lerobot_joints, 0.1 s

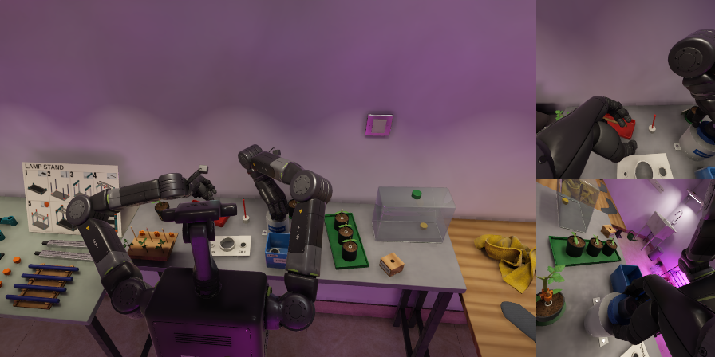R joints 135 8 -126 72 -46 115 0, 485 -132 132, 0 -1 -100, -69 -72 0, 50, tips 14 14 124, 21 80 125, 4 79 125, -12 73 122, -28 75 109. L joints 120 44 -72 125 79 -91 111, 448 86 222, 16 -47 -87, -94 -34 1, 33, tips 15 -23 124, 24 -71 125, 6 -70 125, -10 -40 66, -21 -39 59. Torso joints 183. Base. Camera -471 -245 1089, 76 11 -64, 10 -99 -5
{"right_j1.pos": 135.4, "right_j2.pos": 8.1, "right_j3.pos": -126.4, "right_j4.pos": 71.5, "right_j5.pos": -46.0, "right_j6.pos": 115.1, "right_j7.pos": 0.3, "right_grip.pos": 52, "right_thumb_x.pos": 14.1, "right_thumb_y.pos": 14.5, "right_thumb_z.pos": 124.3, "right_index_x.pos": 21.1, "right_index_y.pos": 80.0, "right_index_z.pos": 125.4, "right_middle_x.pos": 4.1, "right_middle_y.pos": 78.6, "right_middle_z.pos": 125.3, "right_ring_x.pos": -12.4, "right_ring_y.pos": 73.0, "right_ring_z.pos": 121.6, "right_little_x.pos": -27.7, "right_little_y.pos": 75.3, "right_little_z.pos": 109.3, "left_j1.pos": 120.1, "left_j2.pos": 44.4, "left_j3.pos": -71.5, "left_j4.pos": 125.3, "left_j5.pos": 78.6, "left_j6.pos": -91.0, "left_j7.pos": 111.1, "left_grip.pos": 34, "left_thumb_x.pos": 14.9, "left_thumb_y.pos": -22.9, "left_thumb_z.pos": 124.5, "left_index_x.pos": 24.2, "left_index_y.pos": -70.8, "left_index_z.pos": 125.1, "left_middle_x.pos": 6.4, "left_middle_y.pos": -70.2, "left_middle_z.pos": 125.1, "left_ring_x.pos": -9.7, "left_ring_y.pos": -40.4, "left_ring_z.pos": 65.8, "left_little_x.pos": -21.0, "left_little_y.pos": -39.2, "left_little_z.pos": 59.3, "t1.pos": 183.3, "forward.pos": 0.0, "left.pos": 0.0, "turn_left.pos": 0.0}

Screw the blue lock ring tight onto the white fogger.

{"right_j1.pos": 133.7, "right_j2.pos": 9.3, "right_j3.pos": -130.4, "right_j4.pos": 64.4, "right_j5.pos": -31.6, "right_j6.pos": 114.4, "right_j7.pos": 21.2, "right_grip.pos": 36, "right_thumb_x.pos": 17.0, "right_thumb_y.pos": 39.7, "right_thumb_z.pos": 119.3, "right_index_x.pos": 21.0, "right_index_y.pos": 68.0, "right_index_z.pos": 124.2, "right_middle_x.pos": 4.2, "right_middle_y.pos": 71.1, "right_middle_z.pos": 123.4, "right_ring_x.pos": -12.4, "right_ring_y.pos": 72.9, "right_ring_z.pos": 121.6, "right_little_x.pos": -27.7, "right_little_y.pos": 75.1, "right_little_z.pos": 109.4, "left_j1.pos": 120.1, "left_j2.pos": 44.3, "left_j3.pos": -71.6, "left_j4.pos": 125.3, "left_j5.pos": 78.6, "left_j6.pos": -91.0, "left_j7.pos": 111.2, "left_grip.pos": 34, "left_thumb_x.pos": 15.0, "left_thumb_y.pos": -22.8, "left_thumb_z.pos": 124.4, "left_index_x.pos": 24.2, "left_index_y.pos": -71.3, "left_index_z.pos": 125.1, "left_middle_x.pos": 6.4, "left_middle_y.pos": -69.8, "left_middle_z.pos": 125.1, "left_ring_x.pos": -9.8, "left_ring_y.pos": -40.4, "left_ring_z.pos": 65.4, "left_little_x.pos": -21.5, "left_little_y.pos": -39.3, "left_little_z.pos": 58.9, "t1.pos": 184.0, "forward.pos": 0.0, "left.pos": 0.0, "turn_left.pos": 0.0}
